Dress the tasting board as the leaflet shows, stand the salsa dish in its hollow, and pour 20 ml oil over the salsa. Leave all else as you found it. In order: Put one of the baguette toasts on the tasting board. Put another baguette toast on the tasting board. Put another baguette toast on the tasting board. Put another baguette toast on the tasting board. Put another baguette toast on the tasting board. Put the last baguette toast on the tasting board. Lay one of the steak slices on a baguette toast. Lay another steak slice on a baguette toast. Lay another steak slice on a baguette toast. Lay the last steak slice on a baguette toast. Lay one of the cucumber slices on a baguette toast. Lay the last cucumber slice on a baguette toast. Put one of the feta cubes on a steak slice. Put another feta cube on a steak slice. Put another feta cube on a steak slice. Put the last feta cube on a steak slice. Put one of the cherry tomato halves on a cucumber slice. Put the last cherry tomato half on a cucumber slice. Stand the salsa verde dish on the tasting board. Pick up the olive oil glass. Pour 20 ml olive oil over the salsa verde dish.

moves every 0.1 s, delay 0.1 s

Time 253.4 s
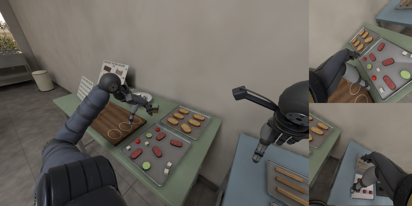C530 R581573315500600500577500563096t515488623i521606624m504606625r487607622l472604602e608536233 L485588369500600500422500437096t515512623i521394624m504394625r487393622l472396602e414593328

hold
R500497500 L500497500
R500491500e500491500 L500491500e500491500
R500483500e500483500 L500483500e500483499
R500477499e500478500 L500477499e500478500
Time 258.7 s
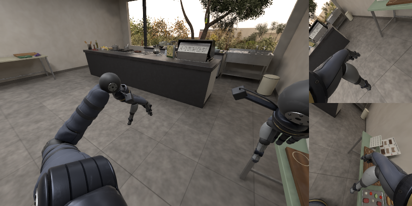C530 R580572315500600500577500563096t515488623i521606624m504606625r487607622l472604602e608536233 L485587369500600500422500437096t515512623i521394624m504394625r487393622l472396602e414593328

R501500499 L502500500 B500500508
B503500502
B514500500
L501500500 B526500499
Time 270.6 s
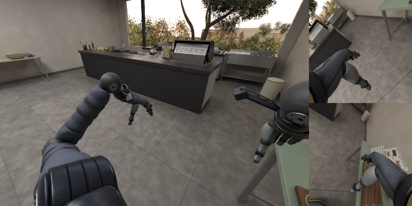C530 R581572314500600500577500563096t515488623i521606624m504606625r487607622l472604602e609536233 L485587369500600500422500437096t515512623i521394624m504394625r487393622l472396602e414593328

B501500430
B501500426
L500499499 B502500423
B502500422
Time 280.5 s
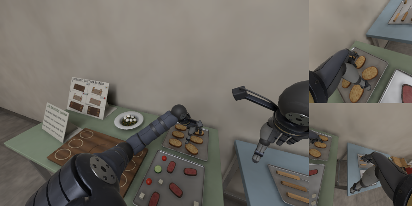C530 R581573315500600500577500563096t515488623i521606624m504606625r487607622l472604602e608536233 L557628377508599488419500441072t515512623i515395624m506456574r490460566l479461560e466614340

L500513500t500488502i500518502
L499516500t500489501
L500515500501500500500t500489500i500504500
L500515500
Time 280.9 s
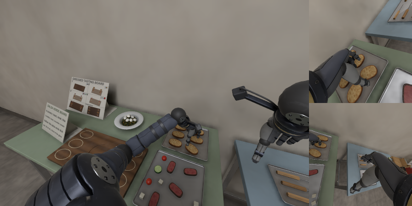C530 R581573315500600500577500563096t515488623i521606624m504606625r487607622l472604602e608536233 L557633377508599488419500441052t515501625i515412626m506456574r490460566l479461560e466615338

L500515500t500492501i501511500m500500499r500500499l500500499
L500515500t500498500i500502500m500501500r499500500l500499500
L500514500t500491500i500507500m500500499r500500499l500500499
L500508500t500500499i500496499m500500501r500500501l500500501
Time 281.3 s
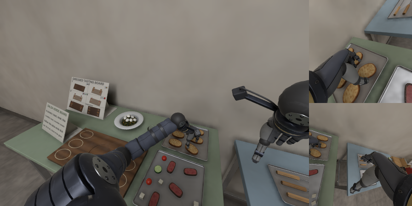C530 R581573315500600500577500563096t515488623i521606624m504606625r487607622l472604602e608536233 L557641377508599489419500441041t515493625i515416626m506457574r490460566l479461559e464618336

hold
Li500496500
L500500499
hold
Lr500500499
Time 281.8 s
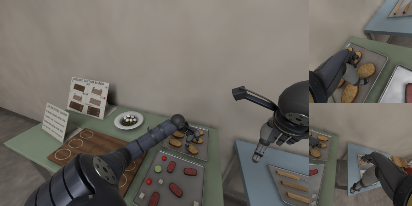C530 R581573315500600500577500563096t515488623i521606624m504606625r487607622l472604602e608536233 L557642377508599489419500441044t515494624i515413626m506457575r490460567l479461560e464618336

L500504500
L500512500
L500518499
L500519499
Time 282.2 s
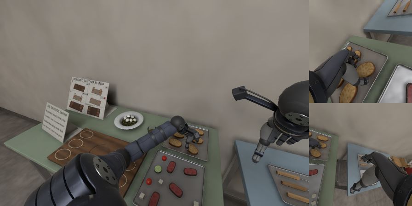C530 R581573315500600500577500563096t515488623i521606624m504606625r487607622l472604602e608536233 L557645377508599489419500441044t515494624i515413626m506457575r490460566l479461560e464618335

L500514500t500495500i500504500
L500507500
L500502500t500495500i500504500
Lt500495500i500504500
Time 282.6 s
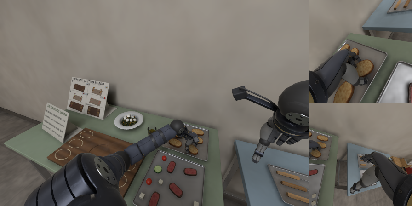C530 R581573315500600500577500563096t515488623i521606624m504606625r487607622l472604602e608536234 L557650377508599489419500441039t515491624i515417626m506457575r490460566l479461560e464620333

Li500505500
Lt500496500
Lt500496500i500505500
L499495500t500496500i500505500
L497483499t500499500i500501500
L485475499500498500500t500495500i500505499m500500498r500500499l500500498
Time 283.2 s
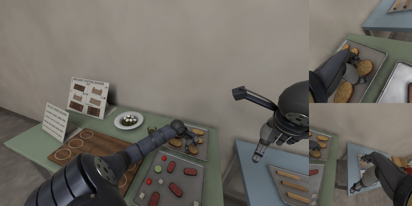C530 R580573315500600500577500563096t515488623i521606624m504606625r487607622l472604602e608536233 L556648377508599489419500441033t515488624i515422626m506457575r490460566l479461560e463619334

L465475497500494500500t500492500i500507499m500500497r500500497l501500497
L449481496500491500500m500500497
L442488495500489500500t501491499i501508499m500500497r500500497l501499497
L440495495499488500500i501509499m500500497r500500497
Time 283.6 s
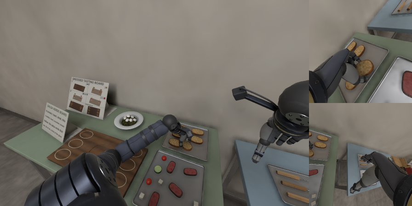C530 R580573315500600500577500563096t515488623i521606624m504606625r487607622l472604602e608536233 L543639376509599490424501435032t515487625i515422625m506456572r490460563l479461558e451617333

L440499495499487500500t500491499m500500497l500500498e450496475
L440500495500486501500t500492499m500500497r500500497l500500498e455498468
L439500494500486501500e459498464
L439500494499487500500m500500497r500499497l500499498e463498460
